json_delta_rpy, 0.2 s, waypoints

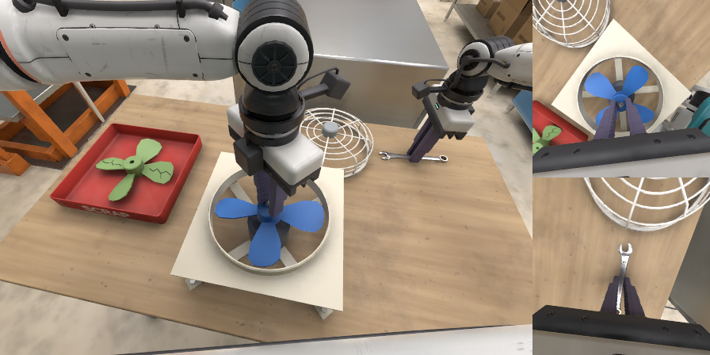R 550 -423 13, 0 0 -100, 98 -17 0, 12. L 358 -26 135, 0 0 -100, -83 -55 0, 21. Base. Head -4 53. Camera 144 -5 491, 60 -4 -80, -7 -100 0

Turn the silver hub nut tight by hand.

{"right": {"position": {"x": -0.1, "y": -0.1, "z": 0.5}, "grip": 0.00}, "left": {"position": {"x": -0.1, "y": 0.0, "z": 0.0}, "rotation": {"roll": 0.0, "pitch": 0.0, "yaw": 6.1}}, "base": {"forward": 0.0, "left": 0.1, "turn_left": 0.0}, "head": {"pan": 0.1, "tilt": 0.0}}
